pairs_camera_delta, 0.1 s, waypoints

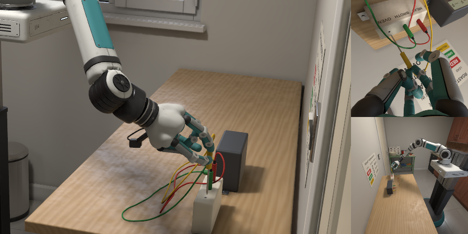R 62 69 1280, 77 48 43, 57 -81 -12, 19, tips 0 28 100, 33 -11 147, 8 9 149, -9 9 148, -33 -11 147. Camera 658, 6 -95 -31

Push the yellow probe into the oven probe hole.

position x=+0 y=+0 z=+0 grip=-14 thumb thumb_x=+0 thumb_y=-1 thumb_z=+0 index index_x=+0 index_y=+1 index_z=+0 middle middle_x=-8 middle_y=-1 middle_z=-3 ring ring_x=+8 ring_y=-2 ring_z=-3 little little_x=+0 little_y=+0 little_z=+0
